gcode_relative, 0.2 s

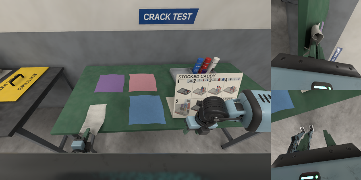R 304 -283 123, 1 0 -100, 1 -100 0, 50. L 338 279 44, 97 3 -25, 25 -1 97, 3. Base. Head 0 46. Camera 95 0 642, 70 0 -72, 0 -100 0

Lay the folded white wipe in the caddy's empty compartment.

T2 G91 G1 X11.8 Y4.7 Z21.5 A-0.5 B7.5 C0.0 S0.0
